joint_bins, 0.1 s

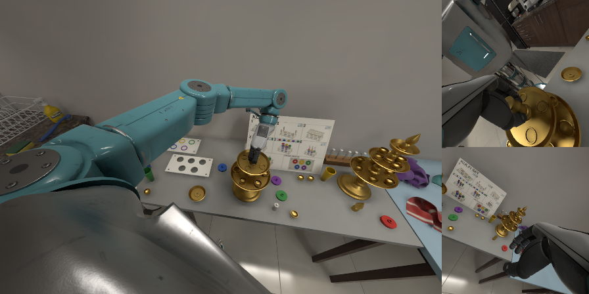R joints 66 85 -48 125 80 -71 29, 410 -353 417, 1 0 -100, 98 20 1, 30, tips 15 25 124, 24 70 125, 6 70 125. L joints 86 20 -100 49 121 -103 -133, 471 185 255, 0 -2 -100, 95 30 -1, 20, tips 16 -29 124, 24 -64 125, 7 -64 125. Torso joints 461. Base. Head 39 46. Camera 91 50 700, 54 44 -72, 63 -78 0

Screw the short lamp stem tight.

128 128 128 128 128 128 128 80 128 128 128 128 128 128 128 128 128 128 128 128 128 128 128 128 12 128 128 128 128 128 128 128 128 128 128 128 128 128 128 128
